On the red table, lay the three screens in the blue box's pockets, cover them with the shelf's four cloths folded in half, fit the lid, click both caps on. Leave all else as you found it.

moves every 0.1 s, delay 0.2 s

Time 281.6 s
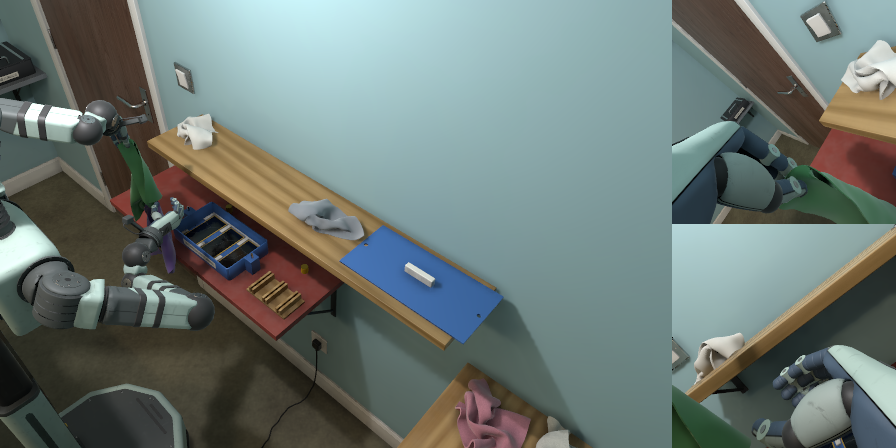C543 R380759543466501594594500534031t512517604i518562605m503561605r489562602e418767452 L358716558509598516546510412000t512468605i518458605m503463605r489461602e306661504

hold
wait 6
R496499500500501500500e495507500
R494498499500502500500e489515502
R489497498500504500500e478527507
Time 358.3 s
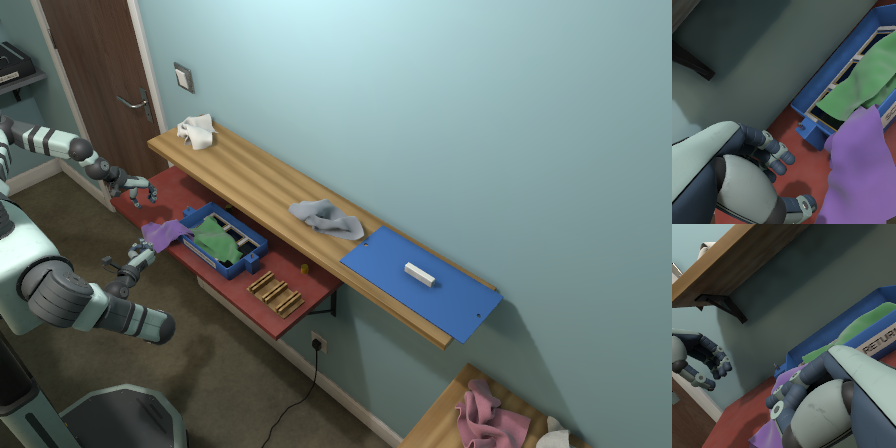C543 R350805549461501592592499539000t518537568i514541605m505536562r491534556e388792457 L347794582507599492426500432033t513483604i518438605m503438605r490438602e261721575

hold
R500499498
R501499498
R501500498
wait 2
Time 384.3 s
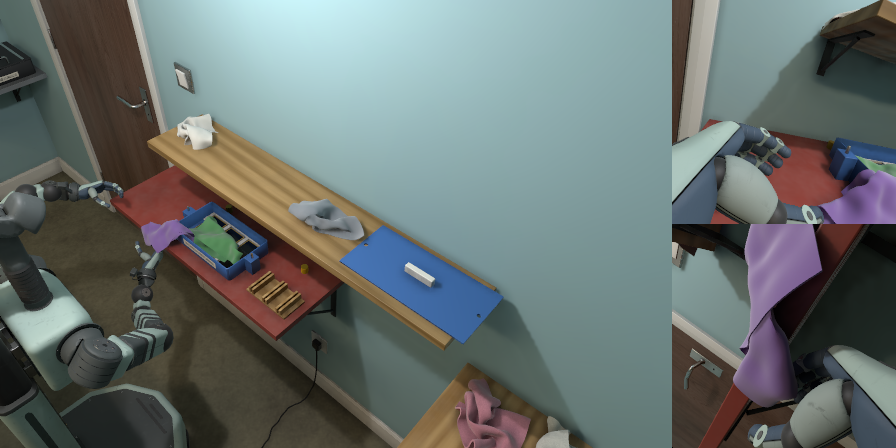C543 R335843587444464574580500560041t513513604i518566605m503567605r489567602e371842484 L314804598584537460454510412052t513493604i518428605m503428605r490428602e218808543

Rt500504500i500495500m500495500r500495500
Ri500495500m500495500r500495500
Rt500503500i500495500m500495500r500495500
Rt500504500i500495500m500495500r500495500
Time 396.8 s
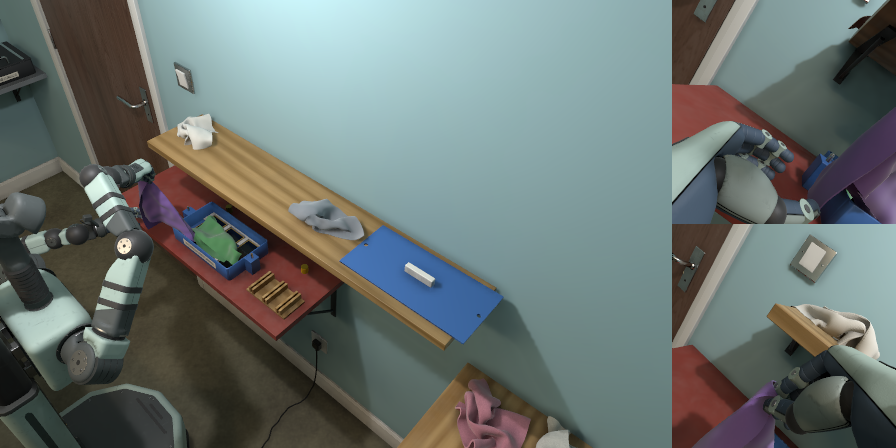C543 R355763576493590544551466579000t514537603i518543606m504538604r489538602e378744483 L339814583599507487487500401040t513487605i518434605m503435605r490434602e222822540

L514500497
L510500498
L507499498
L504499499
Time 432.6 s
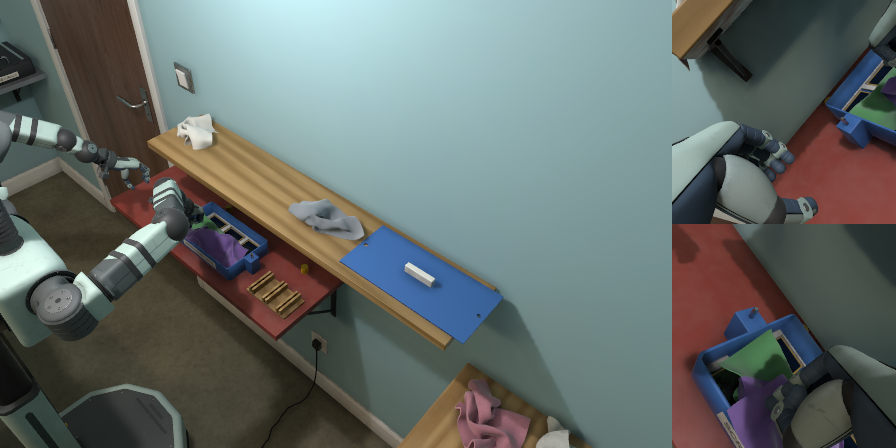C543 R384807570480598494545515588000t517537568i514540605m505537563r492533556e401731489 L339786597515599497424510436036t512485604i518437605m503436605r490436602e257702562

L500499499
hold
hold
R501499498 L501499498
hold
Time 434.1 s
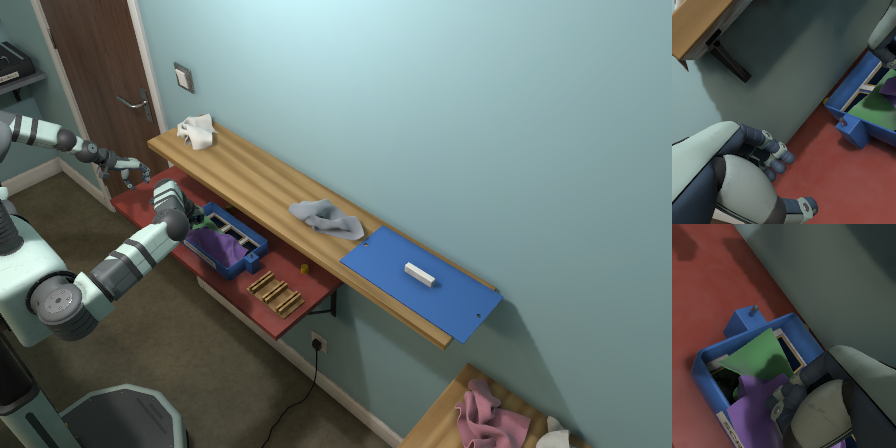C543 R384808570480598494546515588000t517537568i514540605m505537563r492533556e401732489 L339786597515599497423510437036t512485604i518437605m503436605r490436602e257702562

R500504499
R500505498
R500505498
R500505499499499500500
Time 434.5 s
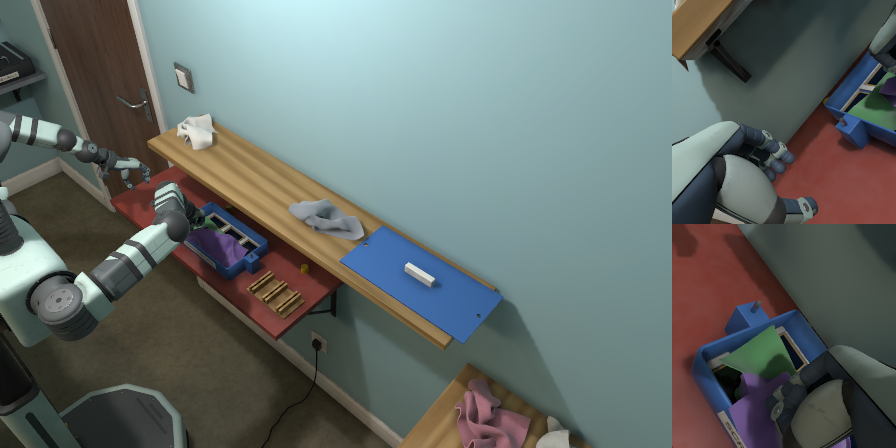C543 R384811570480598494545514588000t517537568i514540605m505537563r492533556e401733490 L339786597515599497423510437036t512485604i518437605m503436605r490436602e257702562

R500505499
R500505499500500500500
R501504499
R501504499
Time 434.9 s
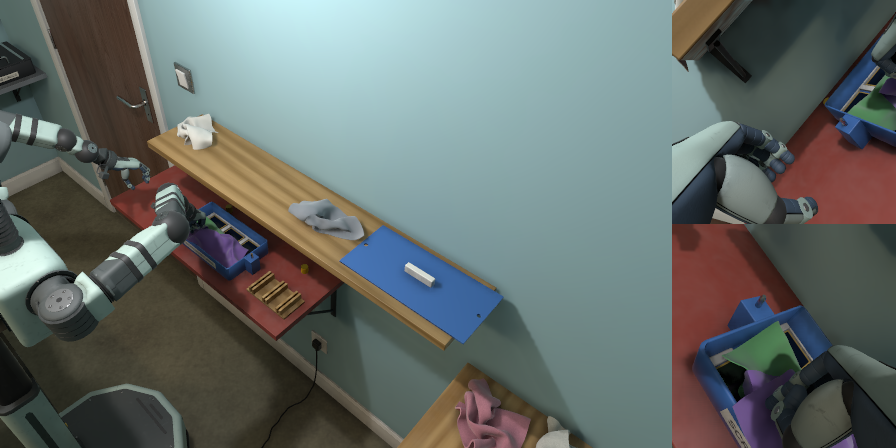C543 R384814570480598493545515588000t517537568i514540605m505537563r492533556e400735490 L339786597515599497423510437036t512485604i518437605m503436605r490436602e257702562

R500505499
R500505500
R501505500
R501505500
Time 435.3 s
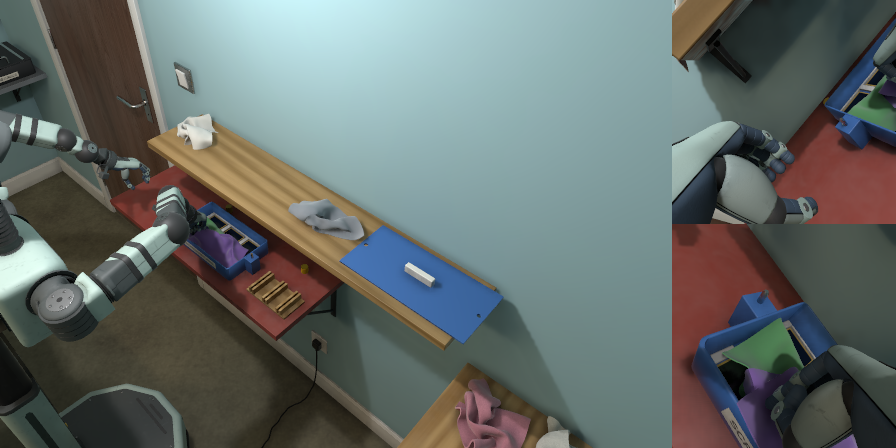C543 R385816570480598493545515588000t517537568i514540605m505537563r492533556e400736491 L339786597515599497423510437036t512485604i518437605m503436605r490436602e257702562

R501505499
R501504499
R501504500
R501505500
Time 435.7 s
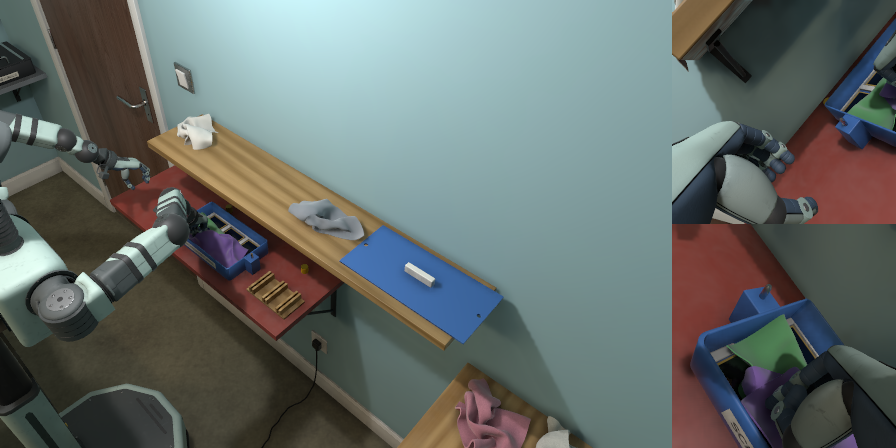C543 R385818571480598493545515588000t517537568i514540604m505537563r492533556e400738491 L339786597515599497423510437036t512485604i518437605m503436605r490436602e257702562

R501505499
R501505499
R501504500
R501503500
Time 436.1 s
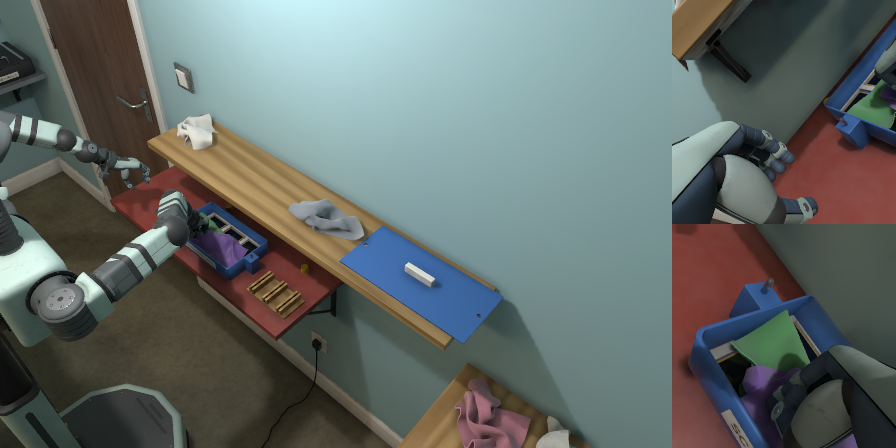C543 R386821571480598493545515588000t517537568i515539604m505537563r492533556e399739492 L339786597515599497423510437036t512485604i518437605m503436605r490436602e257702562

R500502499i500502501
hold
R500501498i499503501
Ri499504501
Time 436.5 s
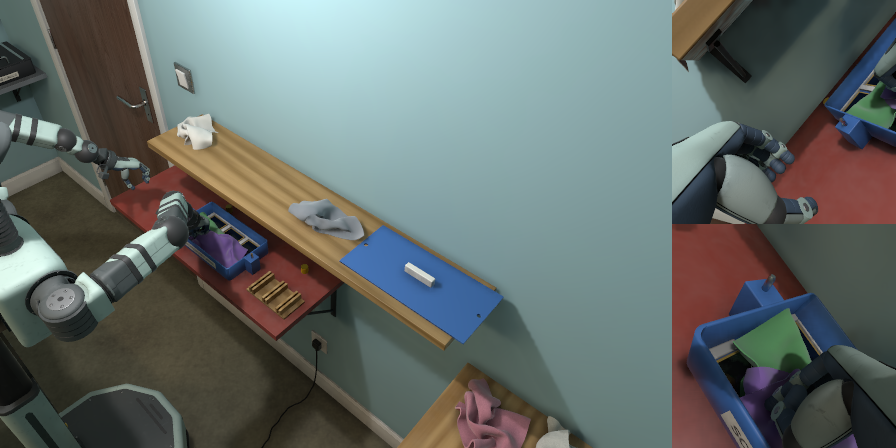C543 R386822572480598493545515588000t517537568i515538604m505537563r492533556e398740492 L339786597515599497423510437036t512485604i518437605m503436605r490436602e257702562

hold
Ri499503501
Ri499504501
hold
R500498498
R501496499i499505501
R501491499
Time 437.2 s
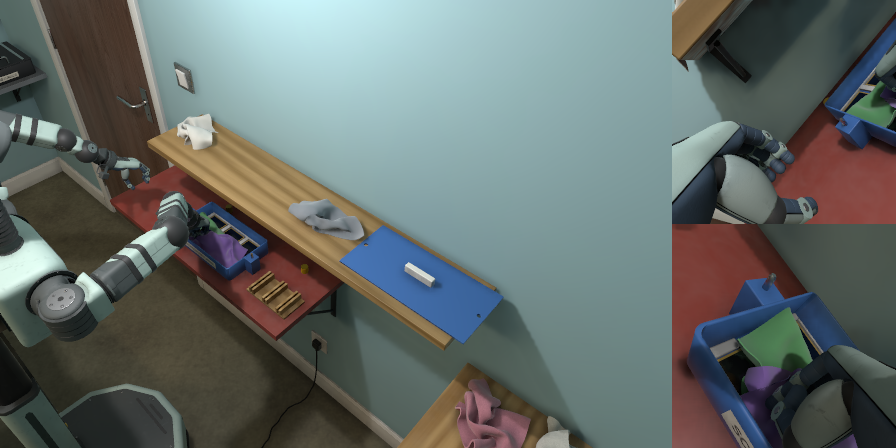C543 R386822572480598493545515588000t517537568i515539604m505537563r492533556e399741492 L339786597515599497423510437036t512485604i518437605m503436605r490436602e257702562

R501485499i499504501
R502481498i500502501
R503481498i500501500e503494497
R504482498501500500500i500499500
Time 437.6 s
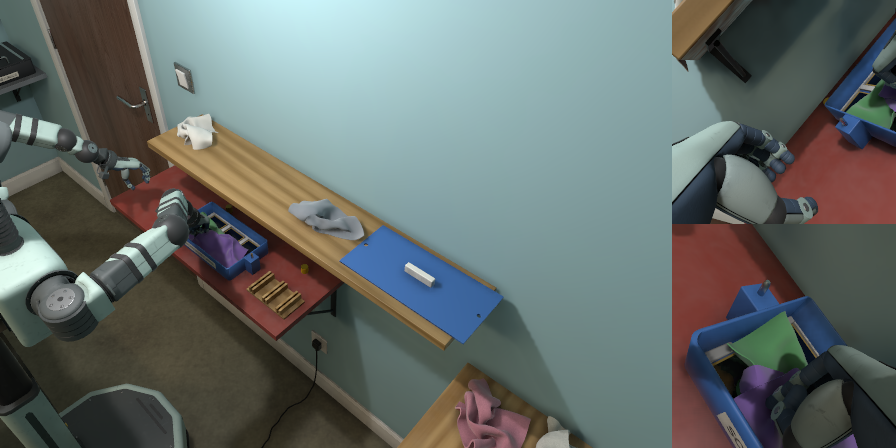C543 R386819572480598493545515588000t517537568i514540605m505537563r492533556e399738492 L339786597515599497423510437036t512485604i518437605m503436605r490436602e257702562

R507485498502501499500i500499500
R511489497504502497500
R515493495505502495500
R517495494506502494500
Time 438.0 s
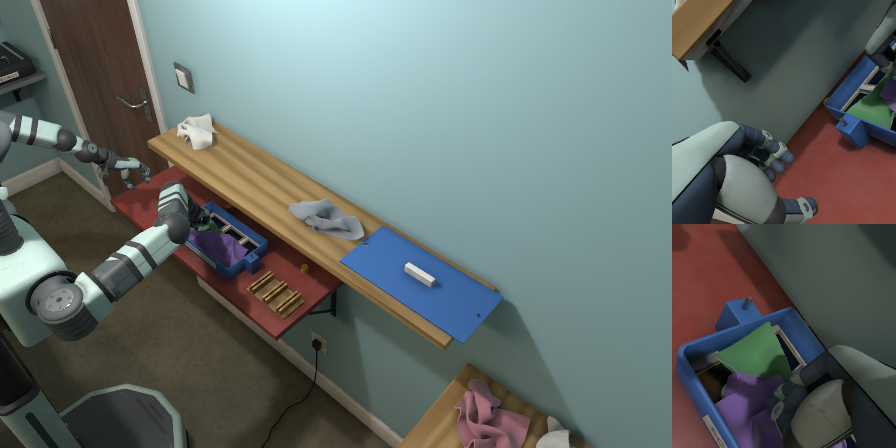C543 R388811572481598495545514588000t517537568i514541605m505537563r492533556e401735490 L339786597515599497423510437036t512485604i518437605m503436605r490436602e257702562

R517496495507502494500
R516497495506501495500
R513497496505501496500
R509498497503501497500
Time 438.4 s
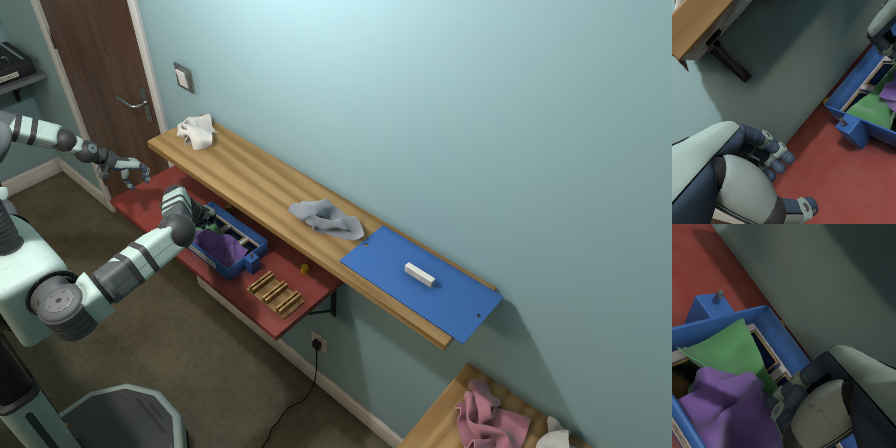C543 R396809570489599504549502587000t517537568i515540604m505537563r492533556e406733485 L339786597515599497423510437036t512485604i518437605m503436605r490436602e257702562

R504498498
R502499498501500499500
hold
hold
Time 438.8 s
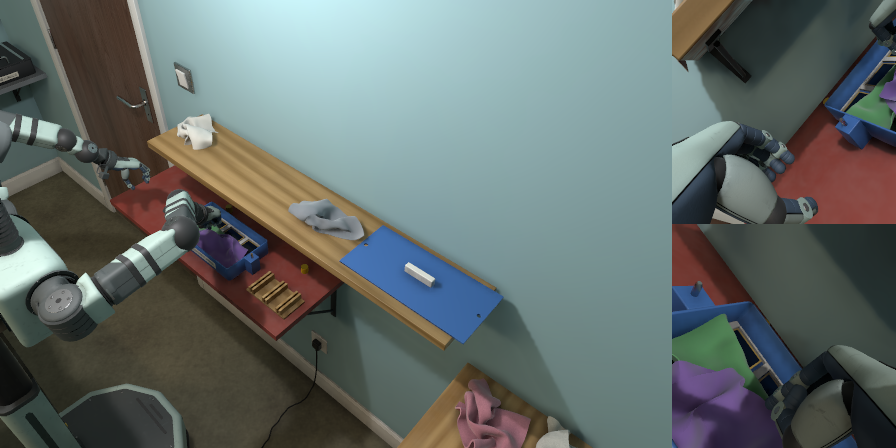C543 R400808570493599509550496587000t517537568i515540604m505537563r492533556e408732483 L339786597515599497423510437036t512485604i518437605m503436605r490436602e257702562

R499499499
R499500499
R500501499
R501503499
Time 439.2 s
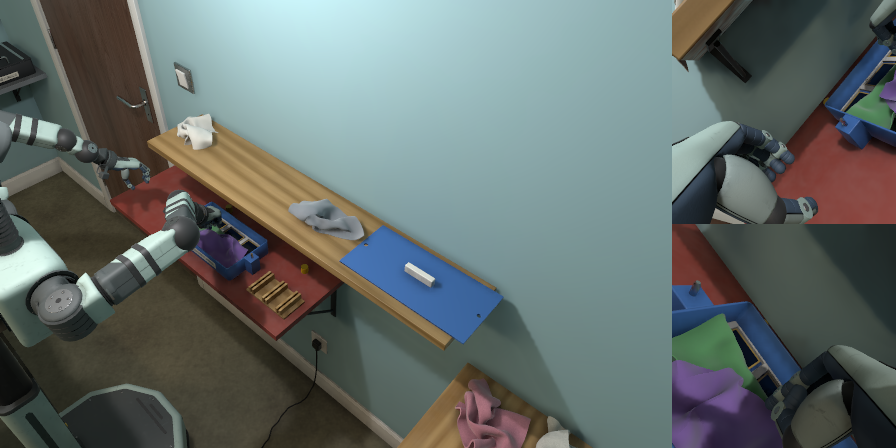C543 R400809570494599509550495587000t517537568i515540604m505537563r492533556e409732483 L339786597515599497423510437036t512485604i518437605m503436605r490436602e257702562

R501505499
R501505499
R501505498
R501505498
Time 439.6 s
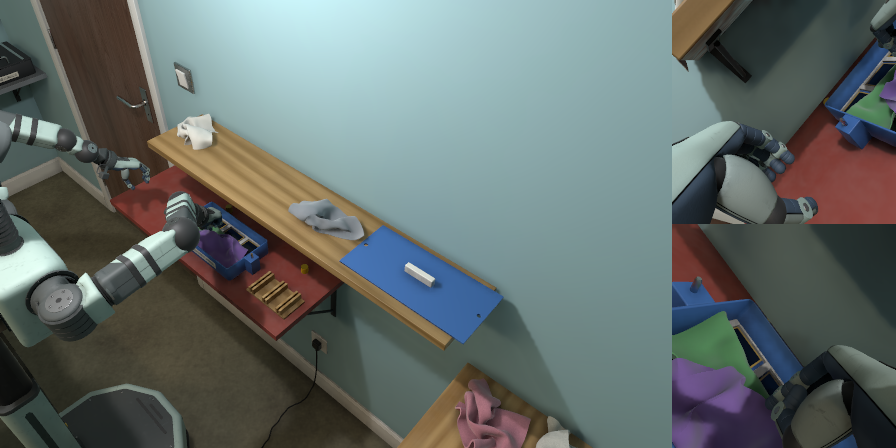C543 R400810570494599509550495587000t517537568i515540604m505537563r492533556e408733483 L339786597515599497423510437036t512485604i518437605m503436605r490436602e257702562

R501505499
R500505499
R500505499
R501504499
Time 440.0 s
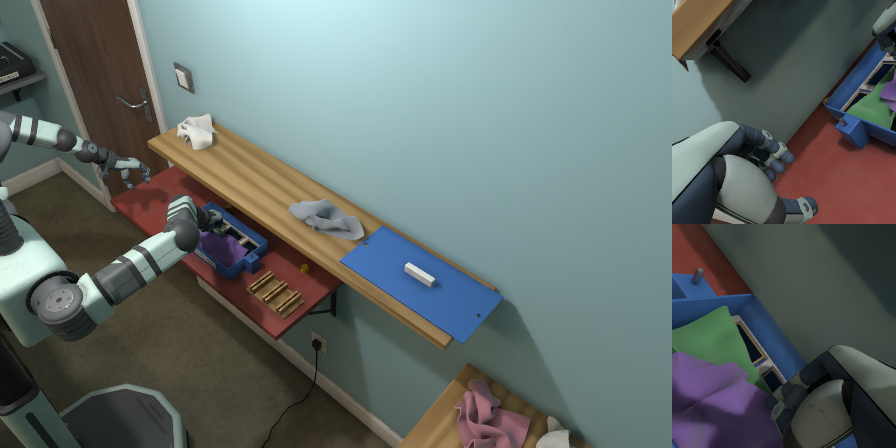C543 R401813570494599509550495587000t517537568i515540604m505537563r492533556e408735483 L339786597515599497423510437036t512485604i518437605m503436605r490436602e257702562

R501504499
R501505499
R500505499
R500505499
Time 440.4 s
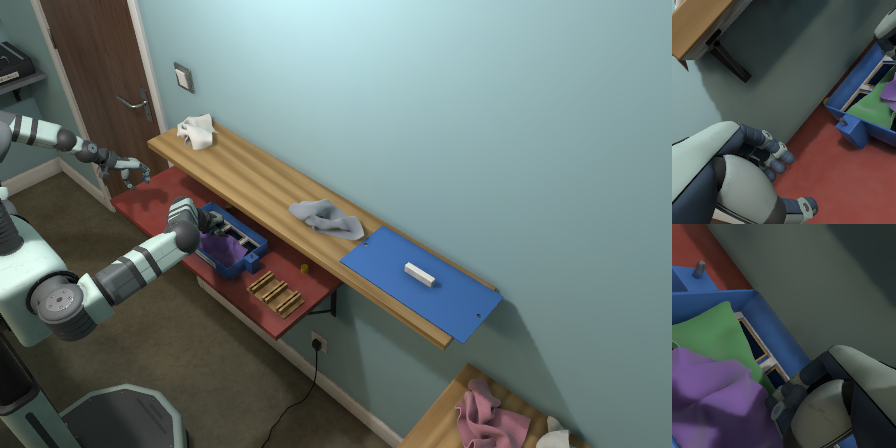C543 R401815570494599509550495587000t517537568i515540604m505537563r492533556e408736484 L339786597515599497423510437036t512485604i518437605m503436605r490436602e257702562

R501505498
R501505498
R501504499500501500500
R501504499
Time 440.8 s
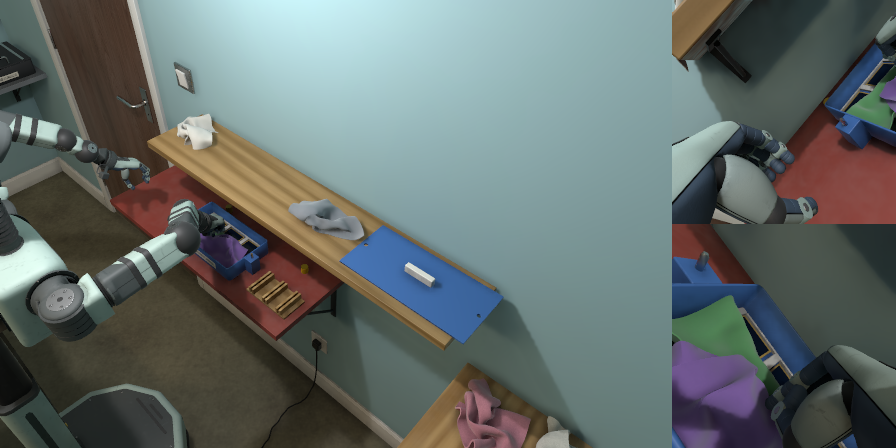C543 R402818570494599509550495587000t517537568i515540604m505537563r492533556e408738484 L339786597515599497423510437036t512485604i518437605m503436605r490436602e257702562

R501505499
R501505499
R501504499
R501503499
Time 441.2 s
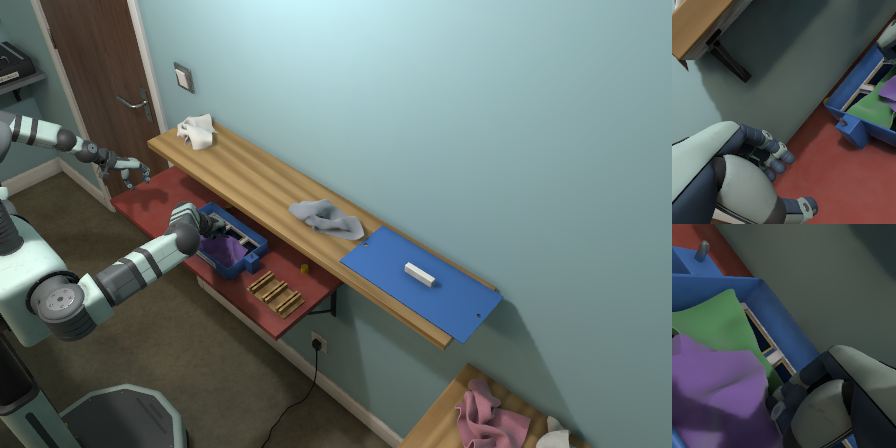C543 R402820570494599509550495586000t517537568i515540604m505537563r492533556e408739485 L339786597515599497423510437036t512485604i518437605m503436605r490436602e257702562

hold
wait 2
R500498498i500501500
R500495498
R500487498
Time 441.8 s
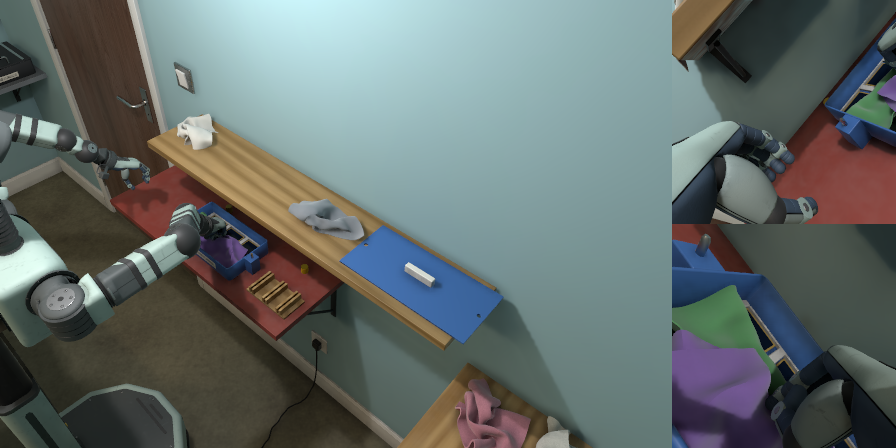C543 R402822571494599509550495586000t517537568i515539604m505537563r492533556e407740485 L339786597515599497423510437036t512485604i518437605m503436605r490436602e257702562

R499480498
R499476497i500501500e503489495
R499474495
R497476492i500501500
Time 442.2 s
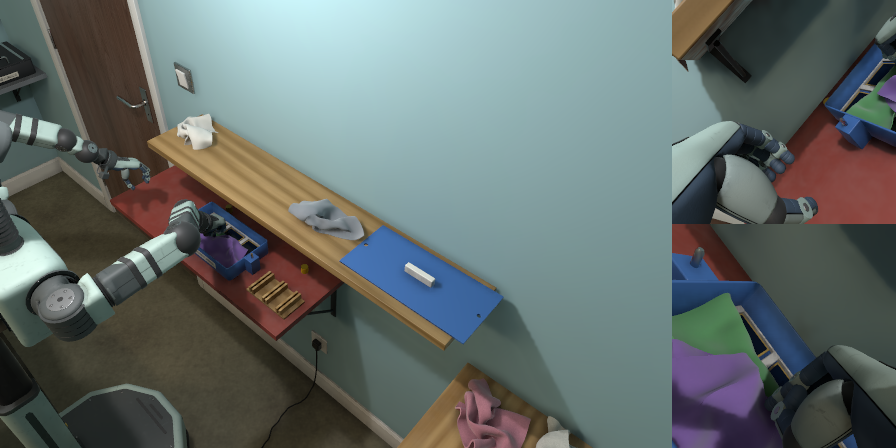C543 R402817570494599509550495586000t517537568i515538604m505537563r492533556e408737484 L339786597515599497423510437036t512485604i518437605m503436605r490436602e257702562

R495477488i499503501
R494478485500501500500
R494479482500502500500i500501501
R493480482500502500500i500501500
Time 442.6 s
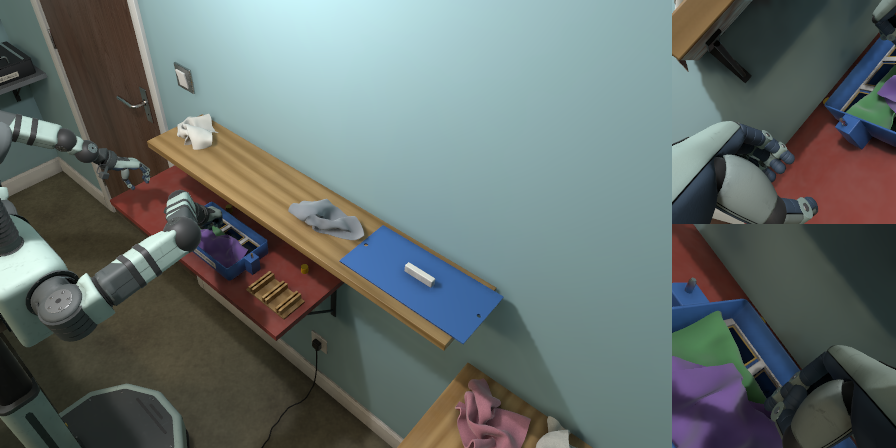C543 R401806568494599509550495586000t517537568i515538604m505537563r492533556e410731481 L339786597515599497423510437036t512485604i518437605m503436605r490436602e257702562

R493480482500502500500i500501500
R494481483
R495484485499501501500i500499500
R496489490
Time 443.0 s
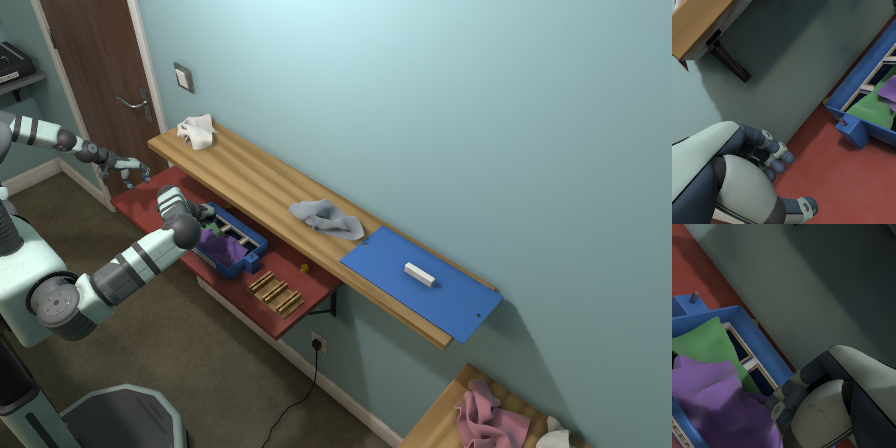C543 R398798560494599510553494585000t517537568i515539604m505537563r492533556e412724476 L339786597515599497423510437036t512485604i518437605m503436605r490436602e257702562

R498494495500501500500i500499500
Ri500501500
hold
R500500498
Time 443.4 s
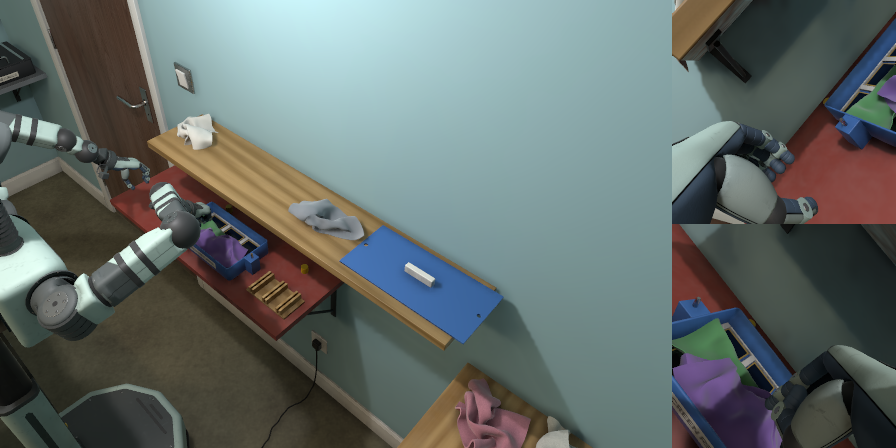C543 R397793556494599510554495584000t517537568i515539604m505537563r492533556e413720474 L339786597515599497423510437036t512485604i518437605m503436605r490436602e257702562

hold
Ri500501501
R500499497 L500498498
R500498496501500500500 L500497498
R501497491502500500500i499501500e507503492 L500495496501499499500
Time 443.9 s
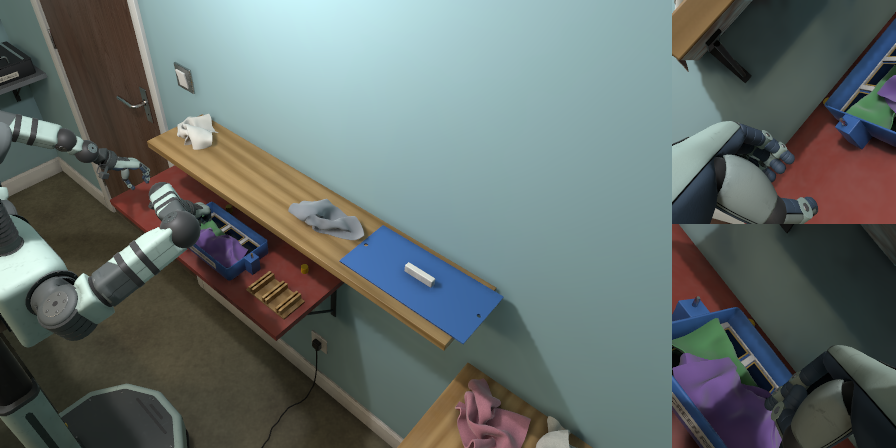C543 R396793556494599510554495584000t517537568i515539604m505537563r492533556e413720474 L339786597515599497423510437036t512485604i518437605m503436605r490436602e257702562

R502496484503500500500 L501492494
R504493476505499500500 L501488492502498498500
R505491470507499500500 L502484490503498497500
R505490465508500500500 L502481489503498497500
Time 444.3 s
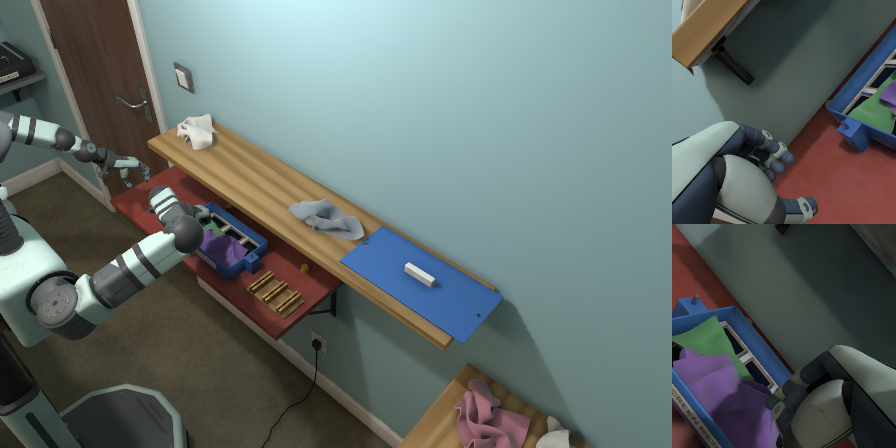C543 R397791552494599513554492584000t517537568i515540604m505537563r492533556e415720470 L340784596517599498424512436036t512485604i518437605m503436605r490436602e256701561

R506489464508500501500 L502479489503497497500
R508487467507500501500 L504476489503497496500
R510486470506500500500 L507473489503498496500
R512484474506500501500e509506461 L508470489504499497500
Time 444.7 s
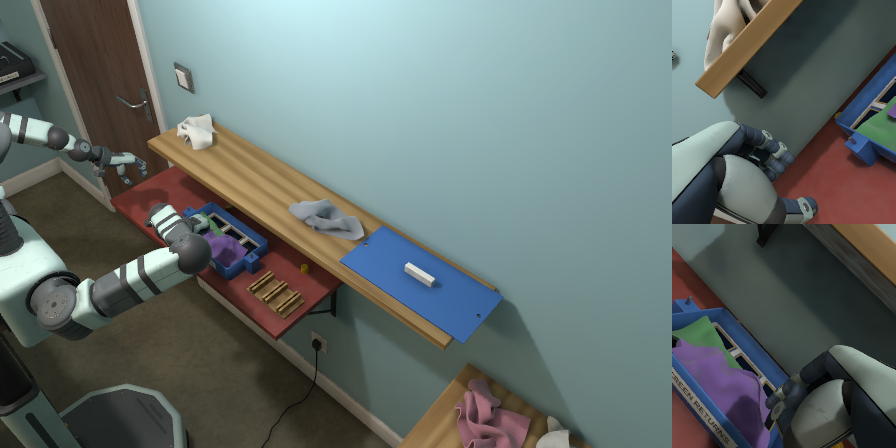C543 R400787537494597525554482582000t517537568i515540604m505537563r492533556e423719454 L341776592521598504428518433036t512485604i518437605m503436605r490436602e254698557

R513482477505500501500e508507460 L509468489504499497500e496495493
R514482479505501501500 L510465488503498496500e492505501
R513481480505501501500 L509465489503498496500e494506503
R512482481504500501500 L509467490503498497500e500501500
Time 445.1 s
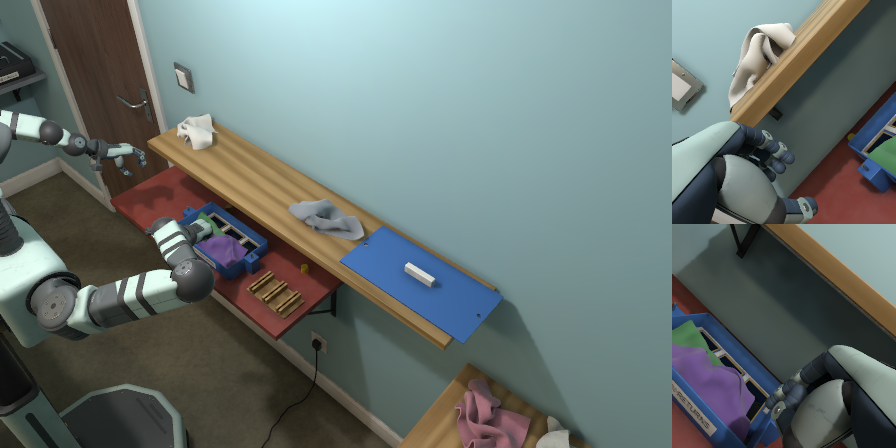C543 R406780527493594533554476580000t517537568i515540604m505537563r492533556e427720436 L345762588527596510430526433036t512485604i518437605m503436605r490436602e252694552

R512483483504500501500 L509470490503499497500e503497498
R509487486503501501500 L507476492503499498500e503496498
R506491490502501500500 L505483495502499498500e503497499
R503495495 L502491497e502500501
